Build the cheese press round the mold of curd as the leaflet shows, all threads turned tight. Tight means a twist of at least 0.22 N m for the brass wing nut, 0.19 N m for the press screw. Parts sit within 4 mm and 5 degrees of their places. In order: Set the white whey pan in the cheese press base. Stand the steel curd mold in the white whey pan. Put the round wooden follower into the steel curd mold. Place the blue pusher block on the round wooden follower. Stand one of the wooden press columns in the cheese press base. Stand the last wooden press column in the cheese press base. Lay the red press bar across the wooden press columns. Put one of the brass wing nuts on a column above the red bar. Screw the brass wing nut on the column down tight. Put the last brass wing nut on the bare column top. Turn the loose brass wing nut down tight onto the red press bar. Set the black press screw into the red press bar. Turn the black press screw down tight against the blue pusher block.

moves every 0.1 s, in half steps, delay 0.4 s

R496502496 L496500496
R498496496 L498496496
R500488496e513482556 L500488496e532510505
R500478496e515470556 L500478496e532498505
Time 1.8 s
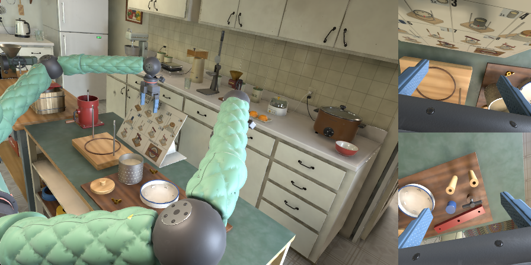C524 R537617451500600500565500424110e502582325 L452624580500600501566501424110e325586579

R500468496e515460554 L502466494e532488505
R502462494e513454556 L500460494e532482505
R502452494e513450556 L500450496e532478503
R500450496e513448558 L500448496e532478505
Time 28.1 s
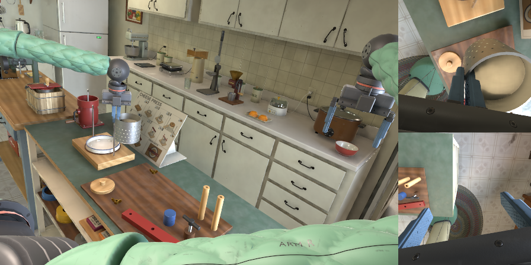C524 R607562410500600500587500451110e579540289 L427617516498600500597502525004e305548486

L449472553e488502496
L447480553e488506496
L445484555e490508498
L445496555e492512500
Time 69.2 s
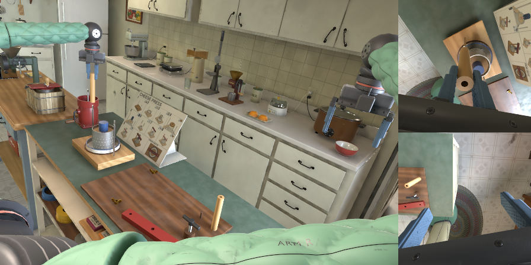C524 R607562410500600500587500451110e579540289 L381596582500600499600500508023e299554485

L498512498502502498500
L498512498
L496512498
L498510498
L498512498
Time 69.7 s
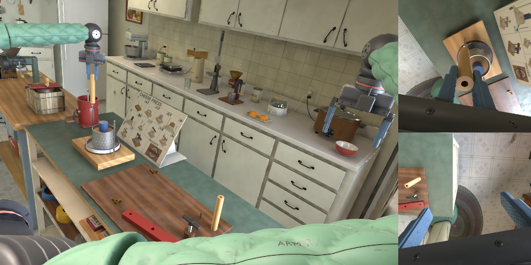C524 R607562410500600500587500451110e579540289 L381597582500600499600500508023e299554485

L498512498e524496510
L498512498
L498510498
L498512498
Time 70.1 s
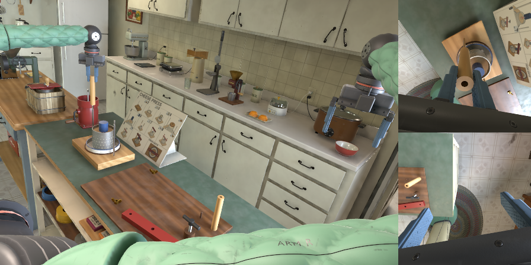C524 R607562410500600500587500451110e579540289 L381599582501600500600499508023e298556485

L498512498
L498512498
L498512498
L498512498
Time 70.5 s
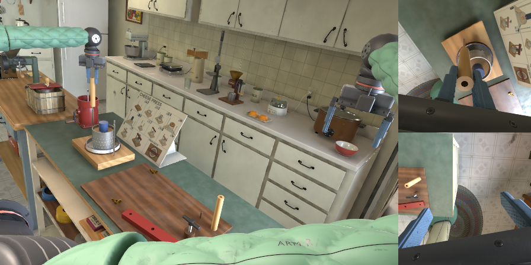C524 R607562410500600500587500451110e579540289 L381602582500600500600500508023e298556485

L498512498
L498512498
L498512498
L498500498
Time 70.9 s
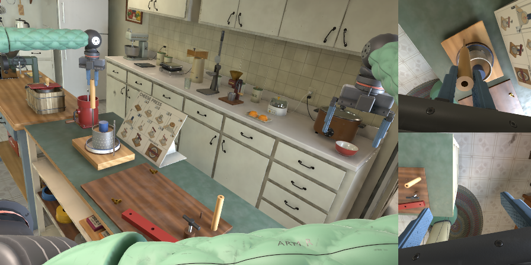C524 R607562410500600500587500451110e579540289 L381604582501600500600499508023e298557485

hold
hold
hold
hold
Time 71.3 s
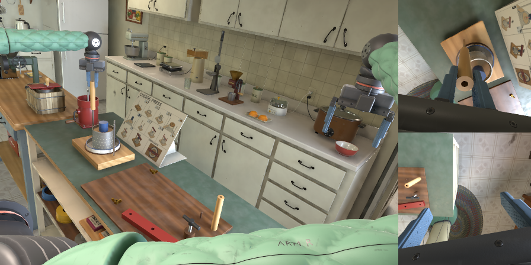C524 R607562410500600500587500451110e579540289 L381606582500600500600500508023e297557485

hold
hold
hold
L498502498
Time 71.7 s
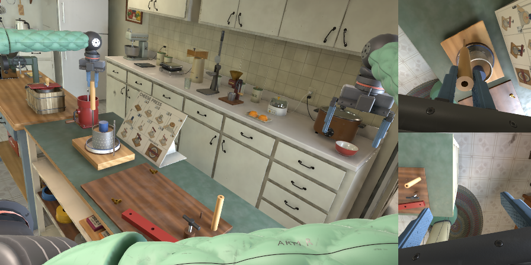C524 R607562410500600500587500451110e579540289 L381606582500600500600500508023e298558485

hold
L496502498
L494502498
L494504498
hold
L500504498
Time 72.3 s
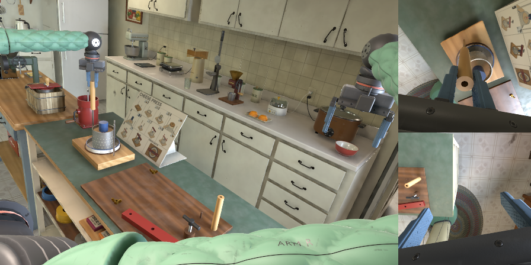C524 R607562410500600500587500451110e579540289 L381606582501600500600499508023e297558485

L500506498
L500508496
L498506496
hold
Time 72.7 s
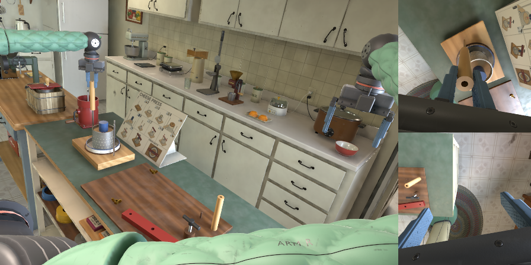C524 R607562410500600500587500451110e579540289 L381606582501600500600499508023e297558485

hold
L498510498
L500522498
L500536498
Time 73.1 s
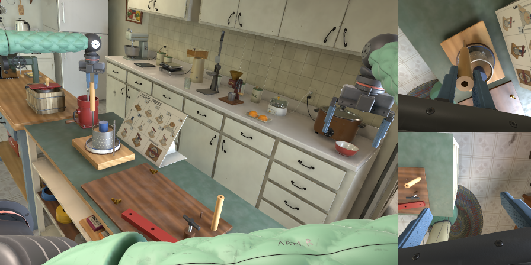C524 R607562410500600500587500451110e579540289 L381608582501600500600499508023e297558485

L498544500
L498554500e520516512
L498564498e520520514
L500570498e520522514
L498574498
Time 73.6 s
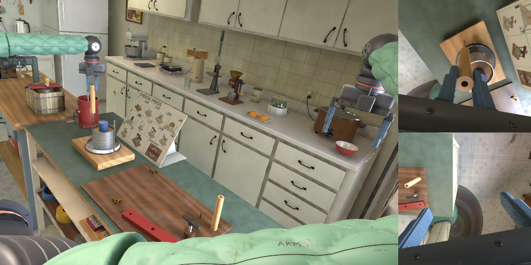C524 R607562410500600500587500451110e579540289 L381612582500600500600500508023e297560486

L498572500
L498568498
L498560498
L498554498e524518514
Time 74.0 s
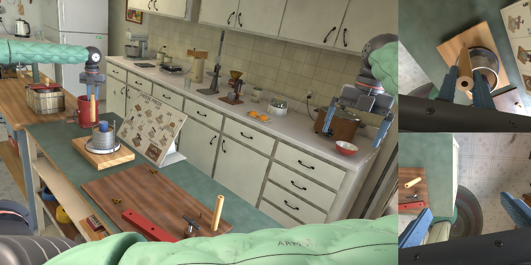C524 R607562410500600500587500451110e579540289 L381625582500600500600500507023e296564486

L498542498e524510512
L498534498
L498528500
L498520500
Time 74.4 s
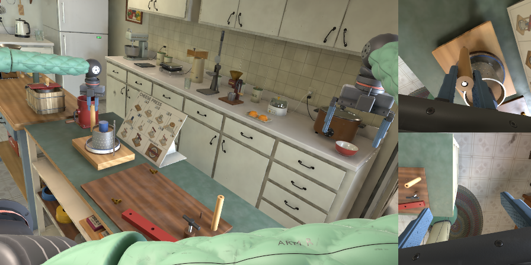C524 R607562410500600500587500451110e579539289 L381639582500600500600500508023e296570488

hold
hold
L498502498500498500521
hold
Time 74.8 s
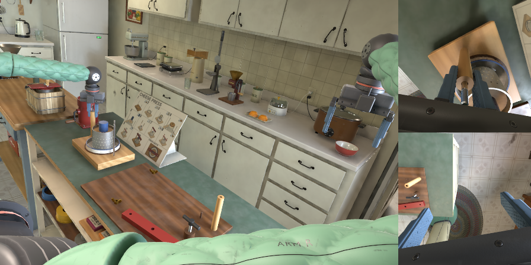C524 R607562410500600500587500451110e579540289 L381647582500600500600500507023e297572488

hold
hold
L498498498
L498484498
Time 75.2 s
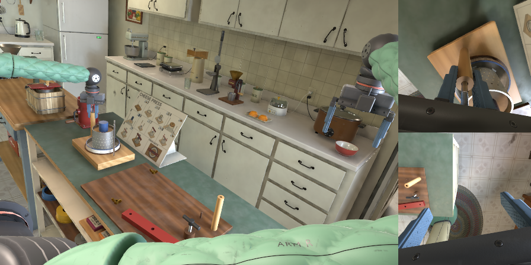C524 R607562410500600500587500451110e579540289 L381648583501600500600499508023e297573488

L498468498
L500446498
L500430498e520472504
L500424496e520468504
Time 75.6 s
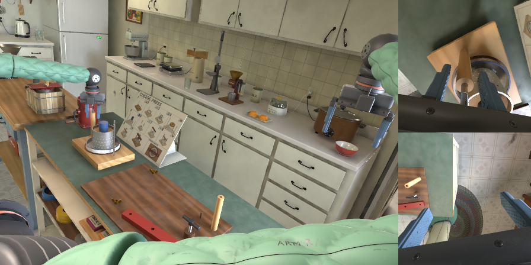C524 R607562410500600500587500451110e579540289 L381648583500600500600500508044e297573488

L502432494e520474504
L512446486e522480506
L527458473500502500500
L547470457
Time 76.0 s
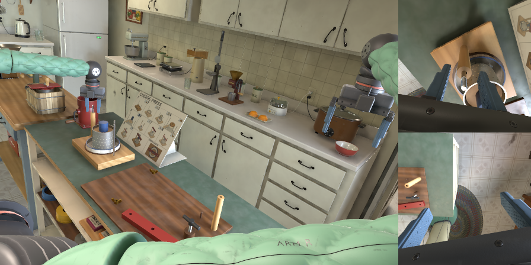C524 R607562410500600500587500451110e579540289 L381637583501600500600499508044e296569487

L563478445500502502500
L577486432e538482511
L583494426500502500500e538484511
L584500424e542488513
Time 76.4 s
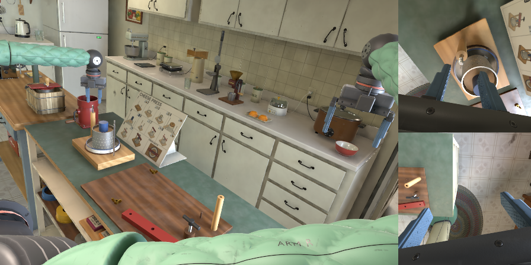C524 R607562410500600500587500451110e579540289 L384625580501600500600499508044e296564486

L583506426500502498500e548492517
L585508426500504500500e552492517
L584510424e556490517
L584510424498502498500e558492517
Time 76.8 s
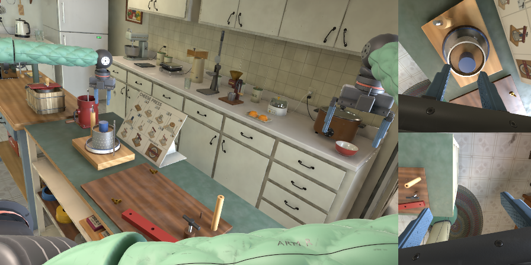C524 R607562410500600500587500451110e579540289 L400622566500600500600500506044e300561487

L583508426498502498500e562492517
L581506426500504500500e566492517
L581508426500504500500e568496517
L583508426e570494515
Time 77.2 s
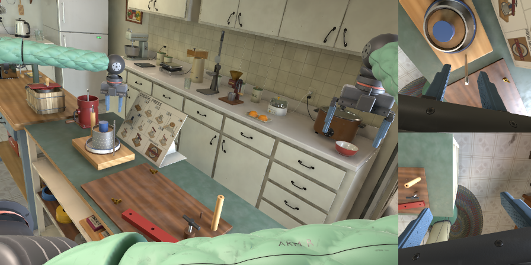C524 R607562410500600500587500451110e579540289 L418623551499600501600501505044e307559489

L585508426500502498500e578492514
L585508426500504500500e580492512
L583508426e584498512
L583508426498504500500e588498510
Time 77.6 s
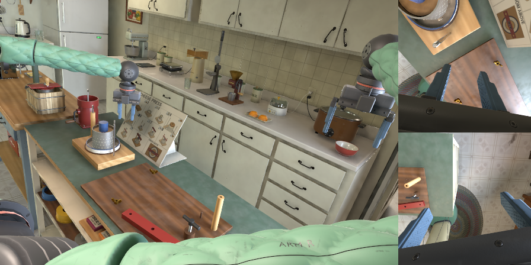C524 R608562410500600500587500451110e579540289 L436624535499600501600501502044e317557491

L583508426500504498500e588494506
L585506426500504498500e590494504
L584506424e594498502
L582506424500502500500e598502500
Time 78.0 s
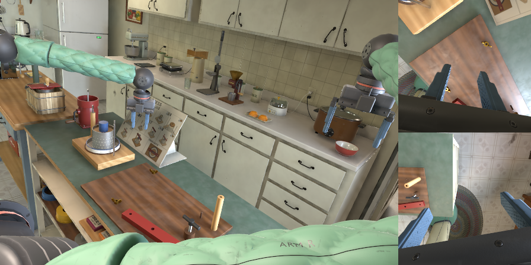C524 R607562410500600500587500451110e579539289 L455626520499600500600501500044e331555494

L583508426500504500500e598500496
L583508428e600500492
L583508428500502498500e600504490
L582510424500504498500e602504486
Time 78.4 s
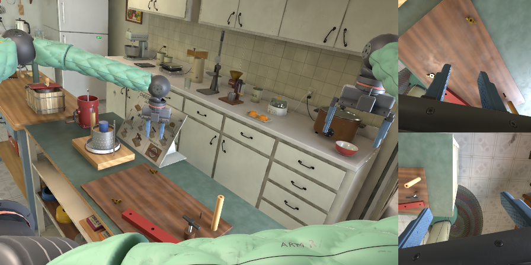C524 R607562410500600500587500451110e579539289 L473627504500600500600500498044e348553494

L582508424e606504482
L583506426500502500500e604506478
L583506428500502500500e604512476
L584508424500504498500e605514472
